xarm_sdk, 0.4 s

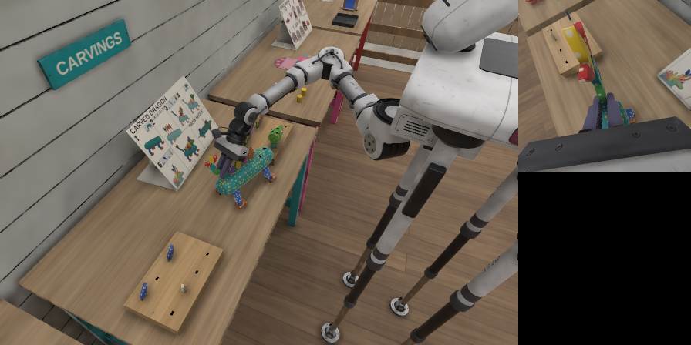R 694 237 175, 12 60 -79, 98 -19 1, 11. Base. Camera 217 803 933, 34 -60 -72, -86 -51 2
arm.set_servo_cartesian([693.9, 236.8, 174.6, 179.5, -37.4, 79.5])
arm.set_gripper_position(83)
base.move(0.0, 0.0, 0.0)

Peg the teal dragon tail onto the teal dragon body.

arm.set_servo_cartesian([694.0, 237.0, 163.6, 179.5, -37.4, 79.5])
arm.set_gripper_position(0)
